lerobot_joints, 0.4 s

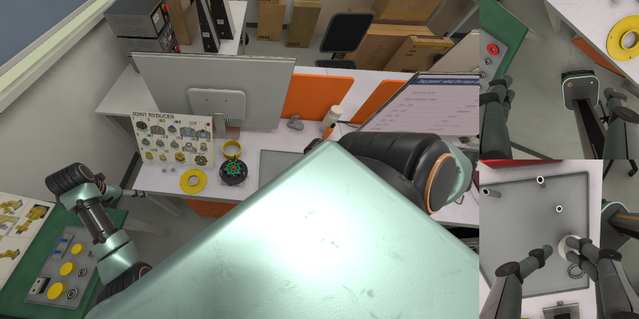R joints -43 57 99 53 -56 -124, 196 -482 101, -7 3 -100, -68 73 7, 18, tips 0 -18 146, 12 17 147, -12 17 147. L joints 17 -6 93 -6 -110 81, 501 199 243, 0 0 -100, -16 -99 0, 126, tips 0 75 145, 12 -74 147, -12 -74 147. Torso joints 892. Base. Camera 105 -42 886, 39 -30 -87, -60 -80 0
{"right_j1.pos": -43.2, "right_j2.pos": 56.9, "right_j3.pos": 99.5, "right_j4.pos": 53.1, "right_j5.pos": -56.0, "right_j6.pos": -124.3, "right_grip.pos": 14, "right_thumb_x.pos": 0.0, "right_thumb_y.pos": -17.8, "right_thumb_z.pos": 145.8, "right_index_x.pos": 11.5, "right_index_y.pos": 17.2, "right_index_z.pos": 147.1, "right_middle_x.pos": -11.5, "right_middle_y.pos": 17.4, "right_middle_z.pos": 146.6, "left_j1.pos": 17.4, "left_j2.pos": -6.4, "left_j3.pos": 92.8, "left_j4.pos": -6.4, "left_j5.pos": -110.4, "left_j6.pos": 80.6, "left_grip.pos": 100, "left_thumb_x.pos": 0.0, "left_thumb_y.pos": 75.1, "left_thumb_z.pos": 145.4, "left_index_x.pos": 11.5, "left_index_y.pos": -74.1, "left_index_z.pos": 146.5, "left_middle_x.pos": -11.5, "left_middle_y.pos": -74.1, "left_middle_z.pos": 146.5, "t1.pos": 892.2, "forward.pos": 0.0, "left.pos": 0.0, "turn_left.pos": 0.0}

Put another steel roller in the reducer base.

{"right_j1.pos": -47.5, "right_j2.pos": 56.8, "right_j3.pos": 93.3, "right_j4.pos": 56.1, "right_j5.pos": -47.5, "right_j6.pos": -129.1, "right_grip.pos": 14, "right_thumb_x.pos": 0.0, "right_thumb_y.pos": -17.4, "right_thumb_z.pos": 145.6, "right_index_x.pos": 11.5, "right_index_y.pos": 17.3, "right_index_z.pos": 147.0, "right_middle_x.pos": -11.5, "right_middle_y.pos": 17.3, "right_middle_z.pos": 146.9, "left_j1.pos": 17.5, "left_j2.pos": -6.3, "left_j3.pos": 92.8, "left_j4.pos": -6.3, "left_j5.pos": -110.3, "left_j6.pos": 80.6, "left_grip.pos": 100, "left_thumb_x.pos": 0.0, "left_thumb_y.pos": 75.2, "left_thumb_z.pos": 145.4, "left_index_x.pos": 11.5, "left_index_y.pos": -74.1, "left_index_z.pos": 146.5, "left_middle_x.pos": -11.5, "left_middle_y.pos": -74.1, "left_middle_z.pos": 146.5, "t1.pos": 892.2, "forward.pos": 0.1, "left.pos": -0.1, "turn_left.pos": 0.0}
